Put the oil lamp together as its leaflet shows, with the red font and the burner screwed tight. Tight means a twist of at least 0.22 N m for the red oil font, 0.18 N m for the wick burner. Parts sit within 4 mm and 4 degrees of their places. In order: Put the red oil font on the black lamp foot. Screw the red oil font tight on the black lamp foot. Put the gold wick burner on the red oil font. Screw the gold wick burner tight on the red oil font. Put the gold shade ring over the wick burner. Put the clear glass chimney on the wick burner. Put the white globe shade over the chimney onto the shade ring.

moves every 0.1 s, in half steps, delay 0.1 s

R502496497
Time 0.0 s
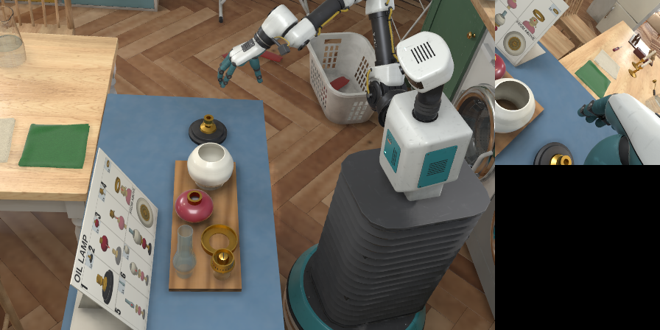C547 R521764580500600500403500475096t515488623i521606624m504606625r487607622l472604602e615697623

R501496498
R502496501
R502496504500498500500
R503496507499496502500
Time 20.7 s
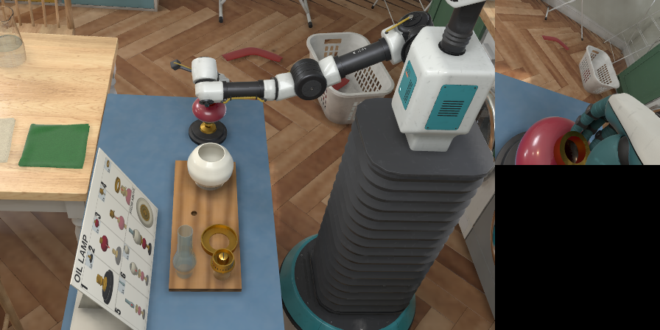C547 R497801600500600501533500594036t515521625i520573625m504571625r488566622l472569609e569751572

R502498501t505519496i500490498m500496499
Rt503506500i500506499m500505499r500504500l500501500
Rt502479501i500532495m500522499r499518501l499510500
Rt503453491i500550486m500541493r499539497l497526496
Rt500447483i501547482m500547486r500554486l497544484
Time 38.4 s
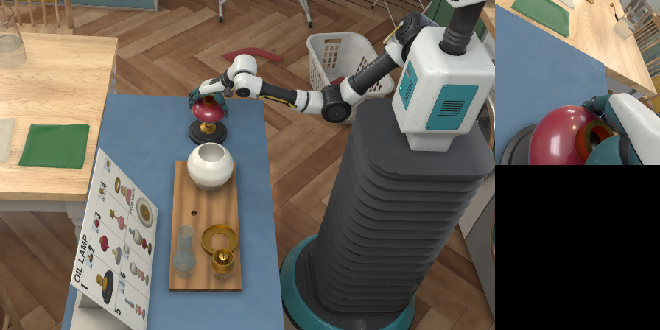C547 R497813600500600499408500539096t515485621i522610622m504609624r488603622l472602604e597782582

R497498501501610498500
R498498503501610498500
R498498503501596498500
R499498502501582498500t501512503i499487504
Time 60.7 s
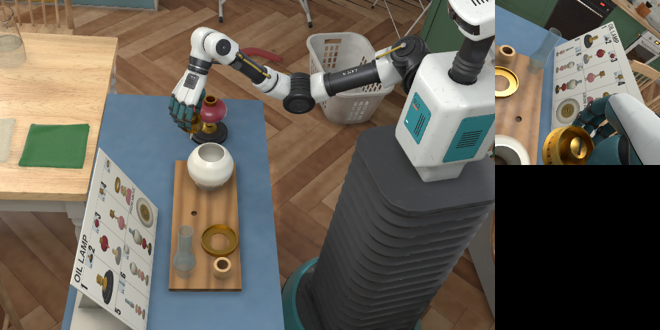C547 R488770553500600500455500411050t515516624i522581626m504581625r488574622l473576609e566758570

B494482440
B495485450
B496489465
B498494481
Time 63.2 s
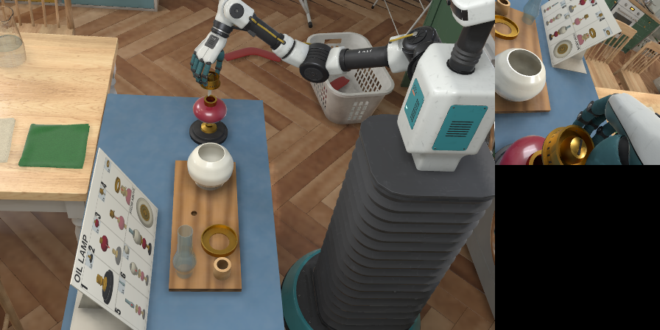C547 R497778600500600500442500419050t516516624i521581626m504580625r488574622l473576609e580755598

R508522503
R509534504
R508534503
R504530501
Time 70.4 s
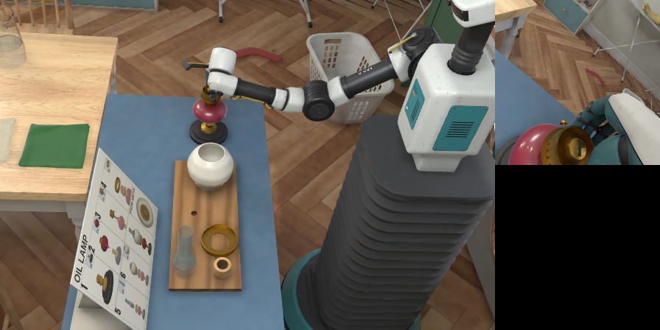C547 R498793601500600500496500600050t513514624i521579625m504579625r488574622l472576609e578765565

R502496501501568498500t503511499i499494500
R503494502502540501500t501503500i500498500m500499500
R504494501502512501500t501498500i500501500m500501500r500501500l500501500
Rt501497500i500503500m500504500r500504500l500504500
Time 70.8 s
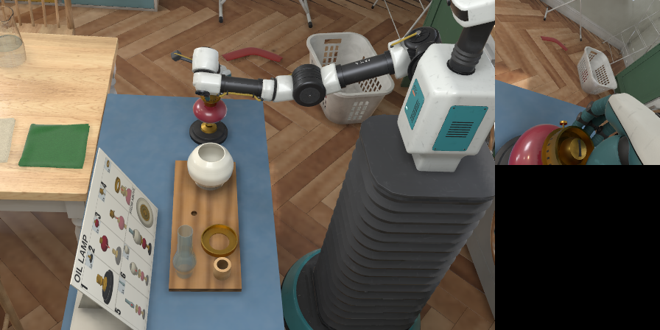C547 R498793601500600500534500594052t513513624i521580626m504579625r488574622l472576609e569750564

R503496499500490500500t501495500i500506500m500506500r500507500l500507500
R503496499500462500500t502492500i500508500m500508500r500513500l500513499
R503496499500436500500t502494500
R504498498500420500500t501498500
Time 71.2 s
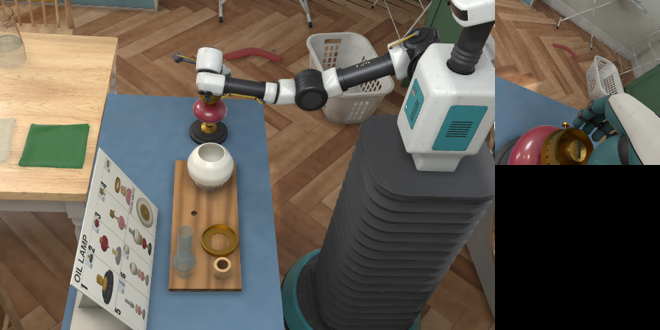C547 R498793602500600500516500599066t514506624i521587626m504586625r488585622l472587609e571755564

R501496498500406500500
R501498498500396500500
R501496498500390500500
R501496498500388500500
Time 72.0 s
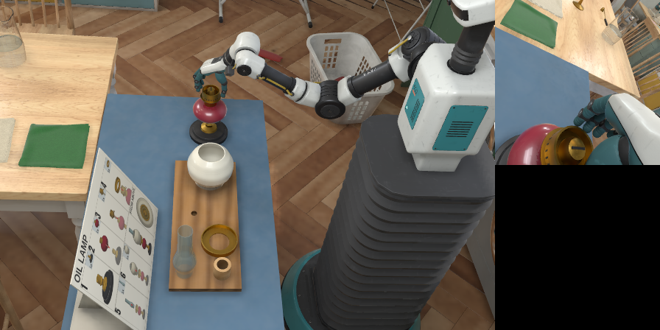C547 R498793602501600501403500522068t515505624i521589626m504588625r488588622l472590609e592777581

R502496497497386501500
R501494498498388499500
R501494498498392499500
R502494497496404499500t500506500i500495500m500494500r500495500l500494501
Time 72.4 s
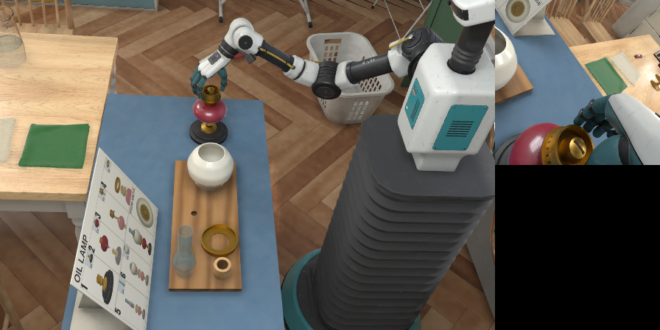C547 R498793601500600502422501437068t515505624i521589626m504588625r488588622l472590609e588766597

R502494497496440499500t500504500i500499500m500499500l500495501
Rt501517499i499492500m500496499r500495500l500496500
R504496498500498500500t500504500i500496500m500495500r500495500l500496500
Rt500498500i500496500r500495500l500496500
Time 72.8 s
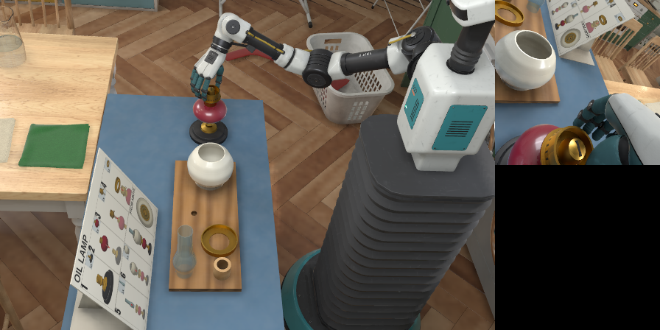C547 R498793601500600500442500419056t515513624i521583626m504584625r488583622l472585609e583760597

R502496497500502500500i500500499m500495501l500496500
Rt501513499i500494500m500498500r500497500l500497500
Rt502530494i500486498m500495498
Rt503542487i499479496m501491497
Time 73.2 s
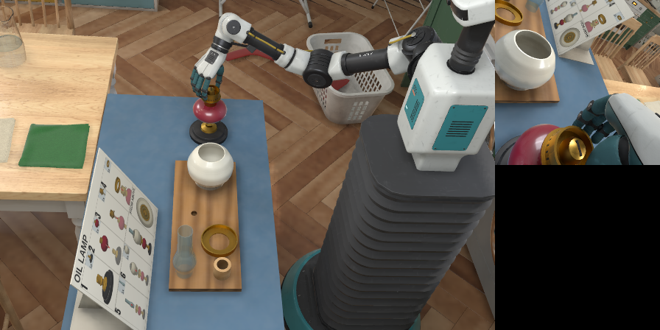C547 R498793601500600500441500419052t515513624i521581625m504580626r488578622l472580609e583760597

R502496497500522500500t503536490i499481497
R501496496500562500500t502531492m501489498r500497500l500497500
R501496496502594501500t502524495i500485498m500493499
R499496497502608501500t501518497i499488499m500495500
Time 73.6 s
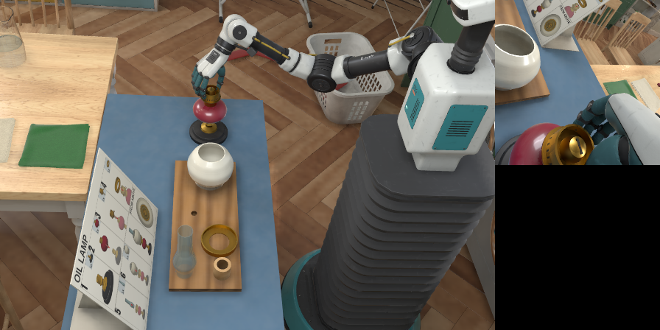C547 R498793602501600500415501447050t515516624i521581625m504580625r488576622l472577609e590768597

R499496497500612500500t501512498i499491499m500496499
R499496497502614501500t501509499i499493500m500497500
R500496500502618501500t501507500i499495500m500498500
R500496500502616501500t502509500i500495500m500497500
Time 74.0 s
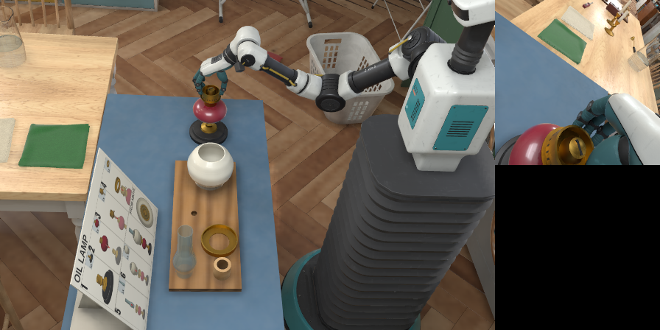C547 R498793601501600499403501525052t514513624i521580626m504579625r488575622l472577609e593776583

R503496499503614499500t502514498i500493499
R503496499503616499500t502518497i500492499m500496499
R501496498503616499500t502518497i499491499
R501496498503614499500t502517498
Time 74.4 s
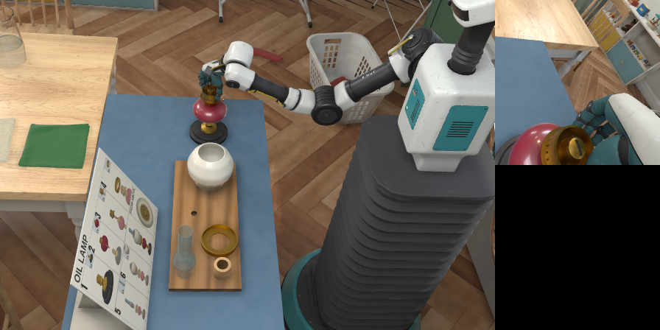C547 R498793601500600499444501583050t514514624i522580625m504579625r488575622l472577609e587774571

R502496501503608499500t503516498i499492499
R502496501503592499500t503515498m500497499
R502496501503580499500i499493499
R503496499502568501500t503510499i500495500m500498500
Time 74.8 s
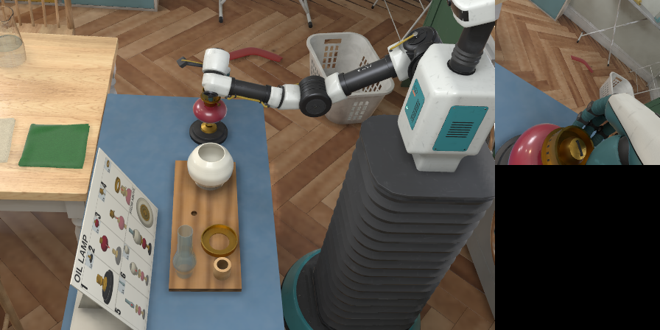C547 R498793601500600499511500599051t514514624i521580625m503579625r488575622l472577609e575761564

R504494501502540501500t501503500i500499500m500499500
Rt500499500i500501500m500501500r500501500l500501500
R503494502501500498500t500497500i500503500m500503500r500504500l500504500
R503496499500490500500t501495500i500506500m500506500r500507500l500507500
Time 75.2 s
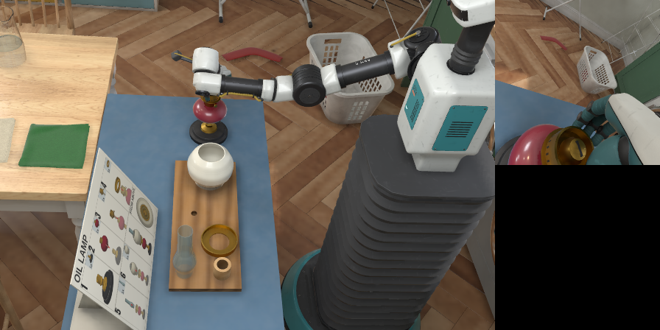C547 R498793601500600500534500594055t513511624i521581625m503580625r488576622l472578609e569750564

R501496498500464500500t501492500i500507500m501508500r500513500l500513499
R502496497500440500500t502494500
R504496498500426500500t501497500
R503496499500414500500t501500500
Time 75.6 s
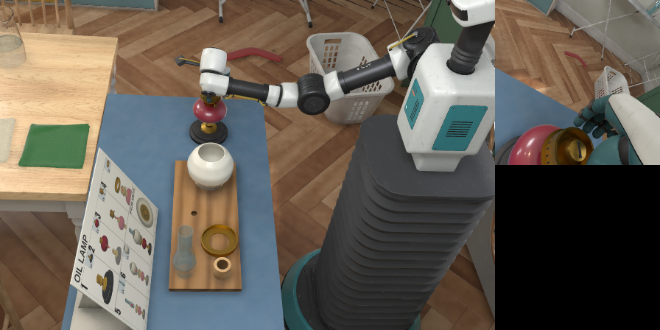C547 R498793601500600500504500600068t515504624i521588625m504587625r488588622l472591608e574759564

R503498499500406500500t500501500m500501500
R501498498502402501500
R501496498502402501500
R501496498500402500500
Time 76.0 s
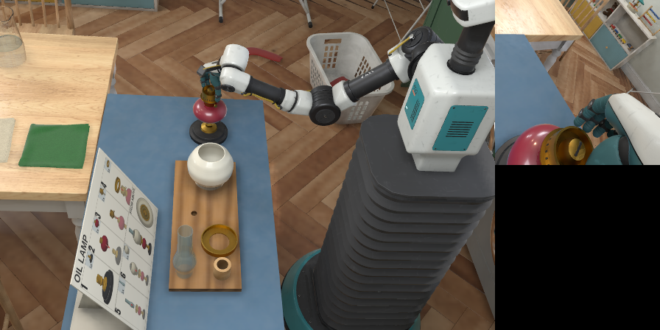C547 R498793602500600500441500581068t515505624i521588625m504588625r488589622l472591608e585772568

R501496498498402499500
R501496498497402501500
R501496498499402502500
R502496497500402500500
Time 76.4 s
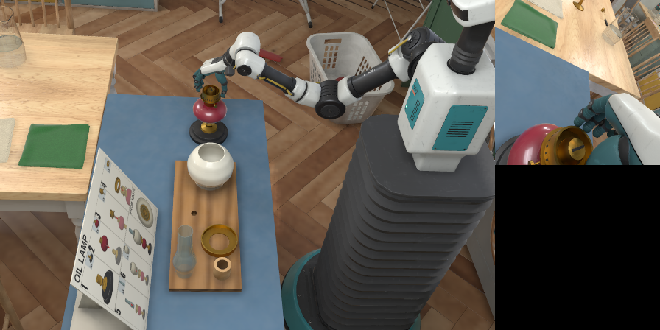C547 R498793602500600501401500514068t515505624i521588625m504588625r488589622l472591608e593776585

R502496497498402499500
R501496498498402499500
R501496498497422501500t500511500i500490500m500490500r500490500l500492501
R501494498497460501500t500509500i500495500m500498500r500494500l500494501
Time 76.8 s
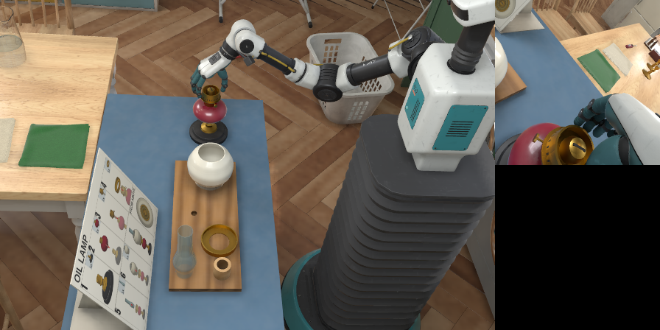C547 R498793601500600502411501455068t515505624i521588625m504588625r488589622l472591608e592771594

Rt500503500m500497500r500498500l500495500
Rt500502500i500499500m500499500r500494500l500494500
Rt501517498i500490499m500493499
Rt502533493i500482498m500490499r500496500l500498500
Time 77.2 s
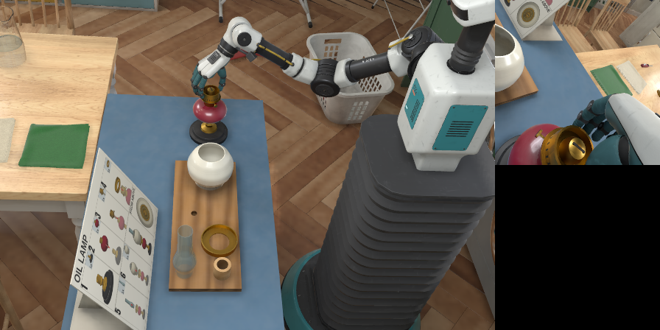C547 R498793601500600501416500446055t515512624i521582625m504583625r488580622l472581609e590768597

Rt503540488i499478496m500489498r500498500l500499500
R501496498500506500500t503533492i499481497m500493499
R499496497500542500500t503530493m500491499r500496500l500495500
R499498497500584500500t502524495i499484498m500493499
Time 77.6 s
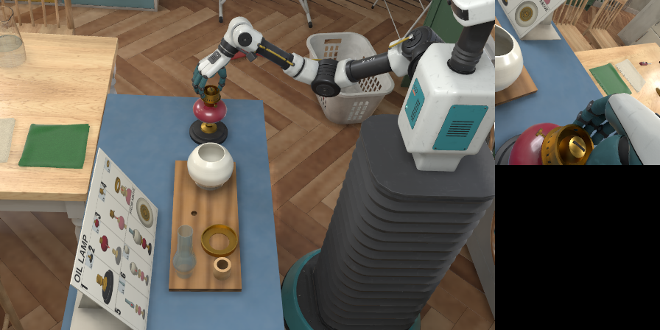C547 R498793602500600500410501456049t515516624i521580625m504579625r488576622l472578609e591770596

R501498498500608500500t501518497i499488499m500495499
R501498498500616500500t500513498i499491499m500497499
R501498498502616501500t500509499i500493500m500498500
R501498498503616499500t500507499i500494499m500499500
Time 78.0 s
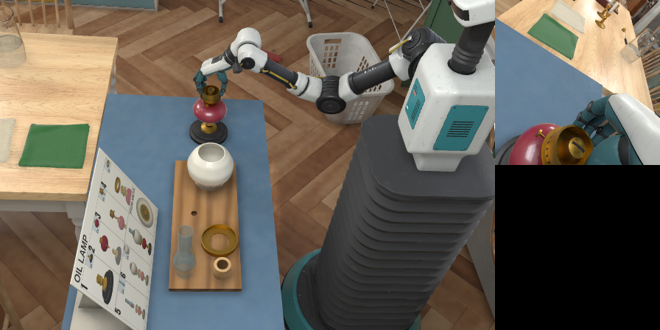C547 R498793601500600499403501523050t515514624i521580625m504579625r488574622l472575609e594776586

R501498498503616499500t501507499
R501498498503616499500t501509499i499494499
R503496499503616499500t502513499i499493500m501498500
R503496499501614498500t502518498i499491499m501497499
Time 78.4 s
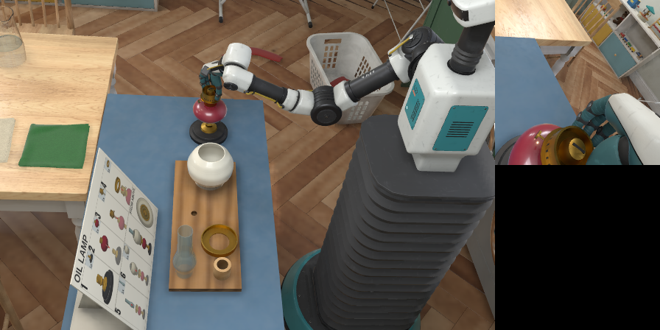C547 R498793601500600499450501587051t514513624i521579625m504579625r488574622l472575609e587774569

R503496499503602499500
R503496499503588499500t503517498
R503496499503576499500t503513499i499494500m500498500
R503496499501548498500t501505500i500498500m500499500
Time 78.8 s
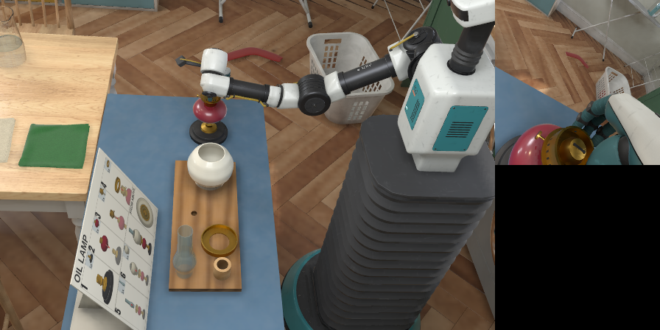C547 R498793601500600500517500599050t513513624i521579625m504578625r488574622l472575609e574759564

Rt500499500i500501500m500501500r500501500l500501500
R504496501500502500500t500497500i500503500m500503500r500503500l500503500
R504496501502494501500t501495500i500505500m500505500r500506500l500506500
R503496499502468501500t502492500i500508500m500508500r500514500l501513500
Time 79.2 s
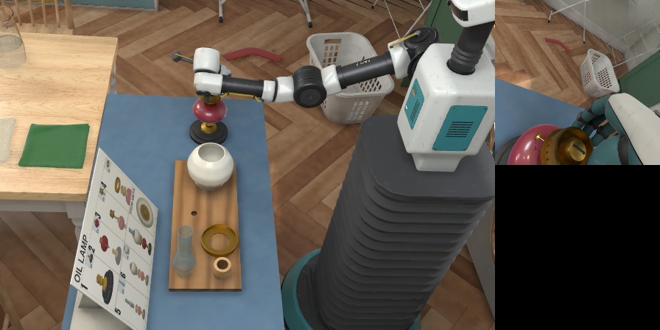C547 R498793602500600500530500595056t513510624i521581625m504580625r488576622l472577609e570752564

R502496497500440500500m500507500
R502496497500424500500t501497500
R501496498500410500500t501501500l500502499
R501498498500402500500
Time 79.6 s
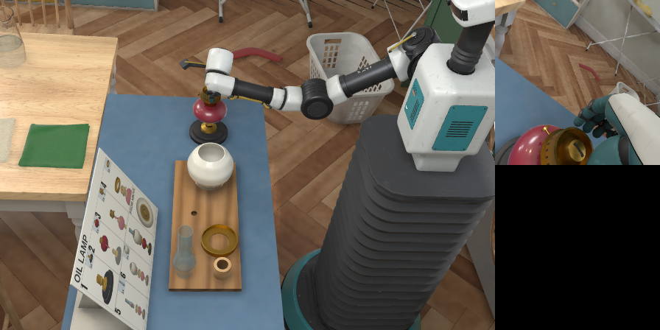C547 R498793602500600500477500597069t515504624i521588625m504588625r488588622l473589609e580767565

R503496499500398500500
R503496499500396500500
R501496498500394500500
R501496496499396502500
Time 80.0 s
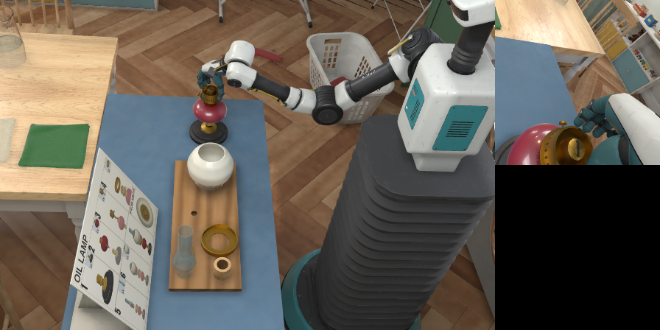C547 R498793602501600500423501564068t515505624i521588625m504588625r488589622l473590608e588775572

R502496497499396502500
R502498497500396500500
R501496498498396499500
R501494498497408501500t500509500i500492500m500492500r500493500l500489501
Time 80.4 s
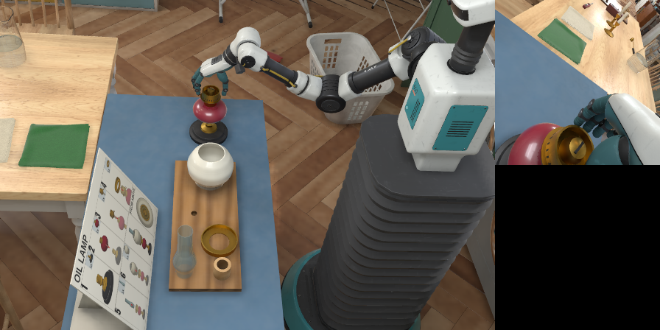C547 R498794601501600501401501484068t515505624i521588625m504588625r488589622l473590608e593774591

R501494498497448501500t500513500i500488500m500488500r500489500l500487501
Rt500512500i500488500m500488500r500489500
Rt500506500i500498500m500499500r500495499l500499500
Rt501522497i500491499m500499499
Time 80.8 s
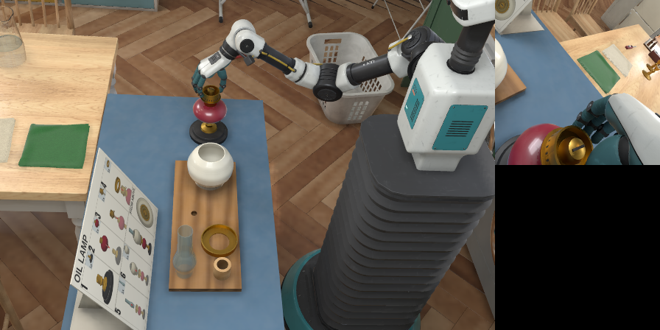C547 R498793601500600501408500462052t515513624i521580626m504578625r488578622l472578609e592771595

Rt503537491i499483497m500494498
Rt504540488i499479496m500491498
R499496497500502500500t504541487i499475495m500487498r500498500l500498500
R499496497500534500500i500474494m501487497r500496500l500496500
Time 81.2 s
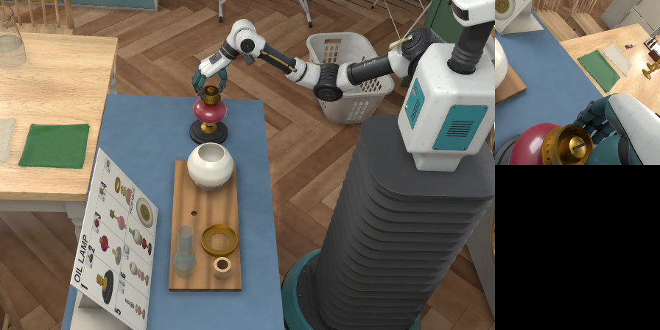C547 R498793602500600500407500463049t515516624i521581626m504579625r488577621l472579610e592771595

R499496497500576500500t504539487
R501498498500604500500t504538488i499476495m501488497
R501498498502612501500t504534491i498480497m500490498
R500496500502616501500t504530492i498482497m500491498
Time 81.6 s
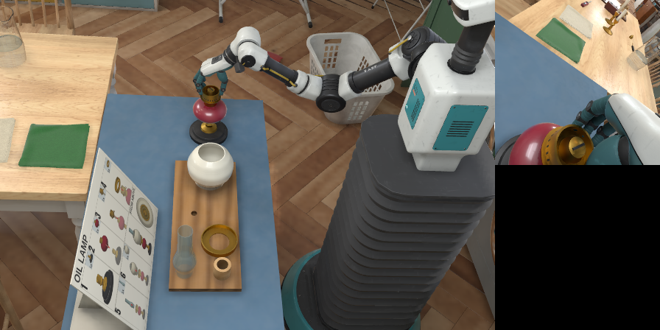C547 R498793601501600499401501515049t514516624i522580625m504579625r488574621l472576610e594776587

R500496500502616501500t504527493i499483497m500492498
R500496500503600499500t503525494i499484497
R500496500503578499500i499484498m500493499
R500496500503564499500t504529494i499483498
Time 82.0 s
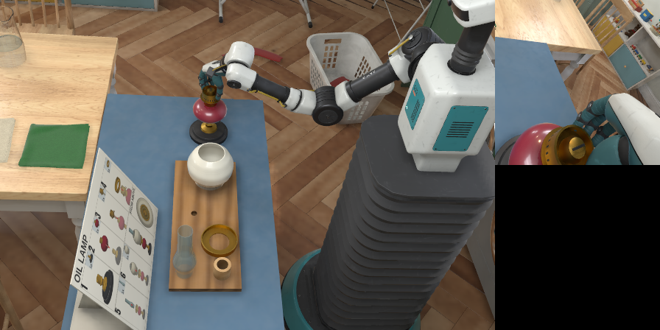C547 R498793601500600499438501578049t514515624i521580625m504578625r488573621l472576610e588775571

R502496501502560501500t505531493m500492499
R502496501502560501500i499483497
R502496501501560498500t508531493
R503496502501544498500t509529494i498484497
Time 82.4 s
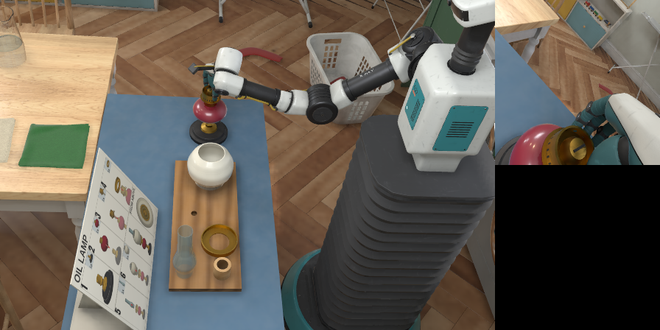C547 R498794601500600500474500597049t510515624i522579626m504578625r488573621l472576610e582769566

Rt511528494i498485497m500493498
hold
R504494501500504500500t512527495i498486498
hold
Rt512528494
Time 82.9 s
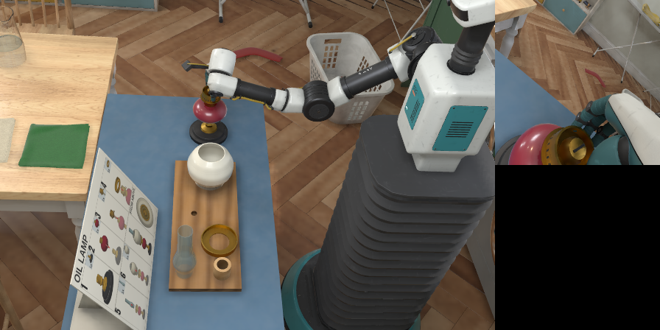C547 R498793601500600500487500599049t511514624i522579626m504578625r488573621l472576610e579765565

R502496501502508501500
R502496501502520501500t512529493i497485497
R502496501500528500500t513531493i497484497
hold
R502494501501510498500
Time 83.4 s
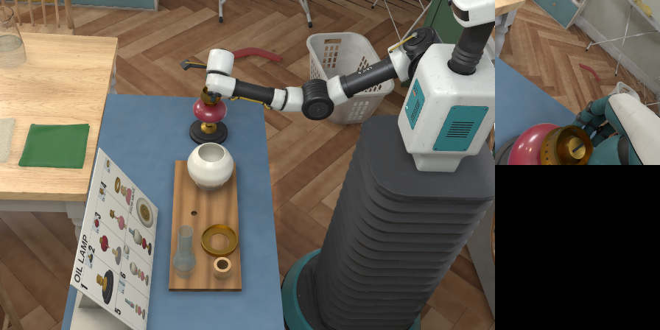C547 R498794601500600500497500600048t510515624i522579625m504578625r488573621l472576610e577763564

R502494501t517530493
hold
Rt514527495i498486498m500494499
R502496501502504501500t508512499i499494499m500497499
R502496501502500501500t500499500i500501500m500501500
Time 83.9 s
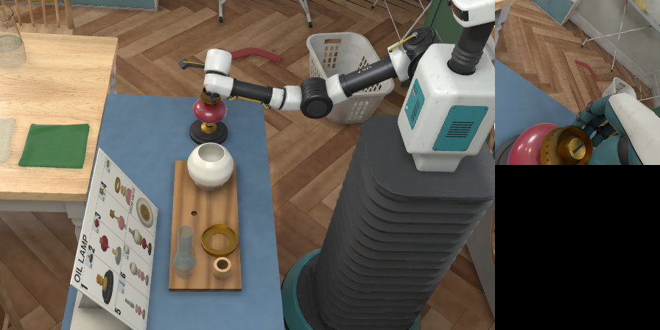C547 R498794601501600500499500600049t509515624i522579625m504578625r488573621l472576610e576762564

R502496501500498500500t500498500i500503500m500503500r500503500l500503500
R500496500500496500500t500496500i500505500m500505500r500505500l500505500
Rt503489500i500511500m500510500r500514500l500514499
R502494497500498500500t506490500i499507500m500508500
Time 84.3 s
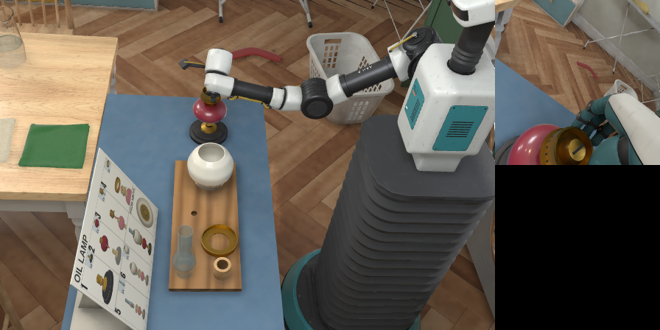C547 R498794602500600500496500600057t508510624i522583625m504582625r488577621l472580610e577763564

R504480498t506495500r500509500
R504462498t503501500
R502450497
R502448497t501505500i500498500m500498500r500497500l500499501
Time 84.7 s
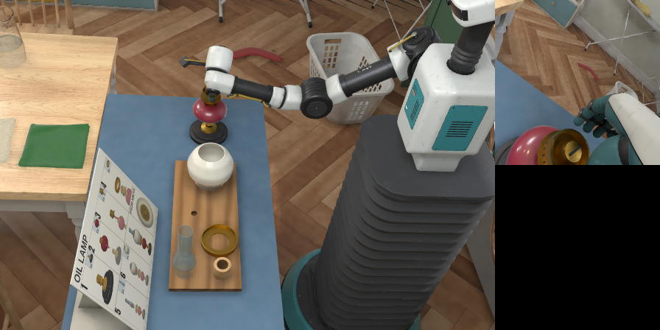C547 R498790602501600500495500600071t514503624i521589625m504588625r488588621l472590609e576762564

R502442494500494500500t501514500i500488500m500488500r500488500l500486501
R501432488500488500500t501514500r500488500
R501434474500474500500t500512500i500488500m500488500r500488500
R501446460500460500500t500510500i500488500m500488500r500488500l500492499
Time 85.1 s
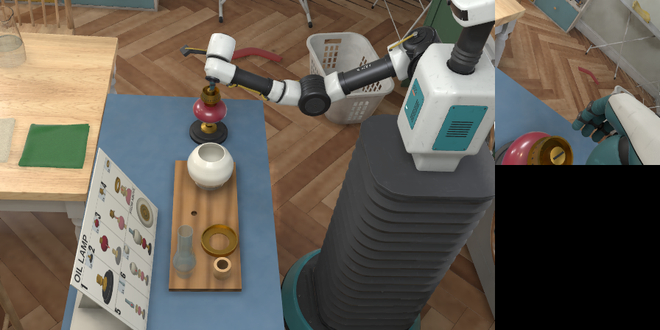C547 R498779601500600500491500600049t515515624i521579626m504579625r488579621l472578610e574759564

R504466455500456500500t500509500i500488500m500489500r500489500l500491499
R502480458500458500500t500509500i500494500m500495500r500495500l500496500
R501492467500464500500t500502500i500496500m500496500r500497500l500496500
R501498474500474500500t500503500
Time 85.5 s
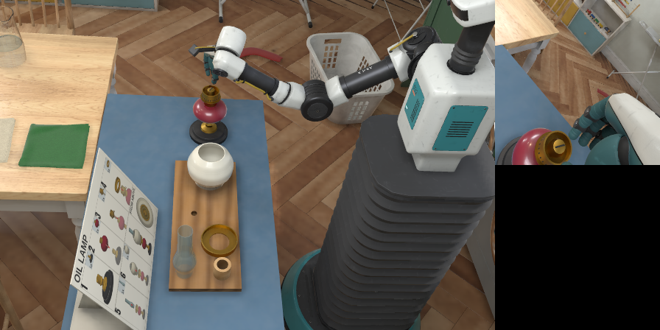C547 R498771592500600500463500593025t515526624i521566626m504567625r488566621l472569609e576762560

R502500482500484500500t500503499i500496499m500499500
Rt499500500i500499500m500499500
Rt500505499i500497499m500499500
Rt501512497i500493498m500496499
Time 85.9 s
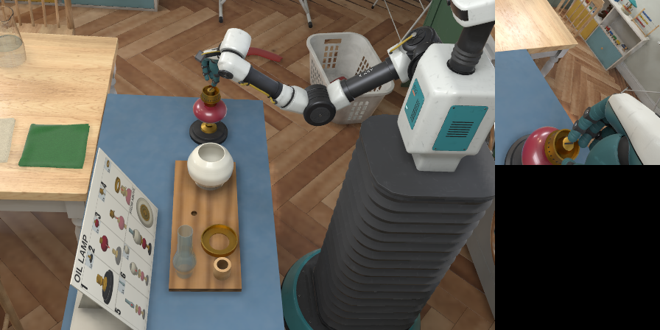C547 R498771589501600500451500587020t515529624i521563625m504565625r488565621l472567609e578764558

Rt500500501i500501500m500500501
Rm500501500 B500502502
B501511512
B503526528
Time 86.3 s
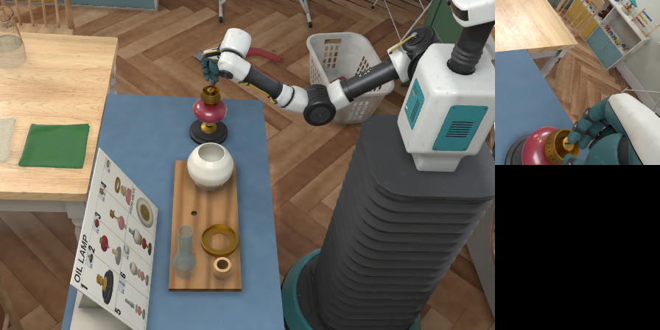C547 R498771589501600500451500587016t515532624i521562625m504564625r488565621l472567609e578764558

R502494487502500501500t500499500 B504540543
B505551554
R502494487 B505555558
B505554557
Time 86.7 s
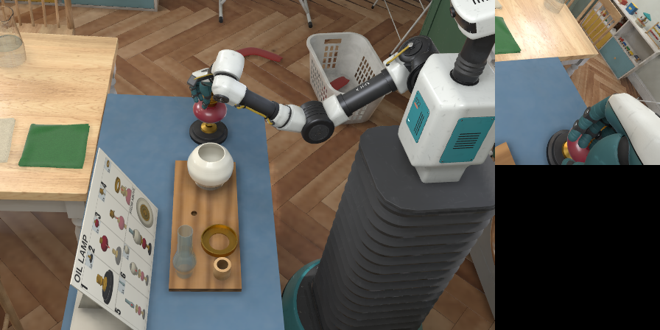C547 R490771555500600500441500581020t515529625i521564625m504564625r488565621l472567609e573764533

B504546550
B503534537
B502518520
hold
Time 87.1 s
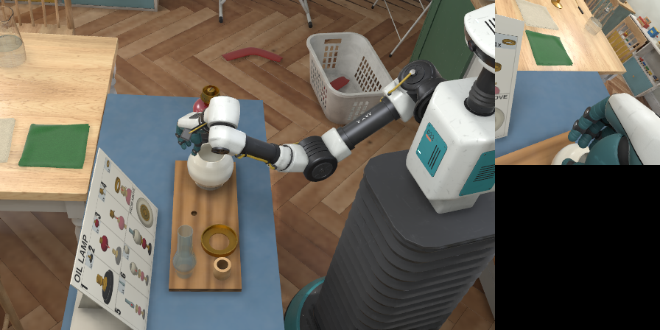C547 R486771510500600501430499571020t515529625i521564625m504564625r488565621l472567609e572764503

hold
hold
hold
hold
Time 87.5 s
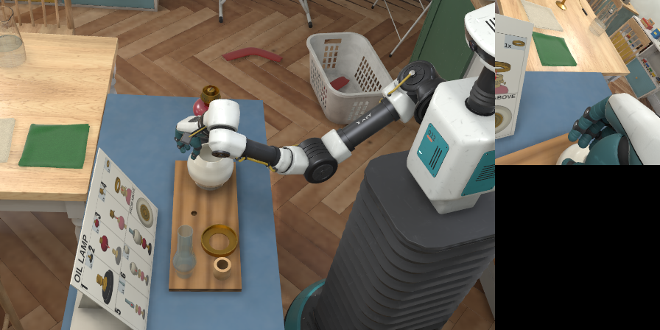C547 R486772510500600500429500571020t515529625i521564625m504564625r488565621l472567609e571764501

hold
hold
hold
hold
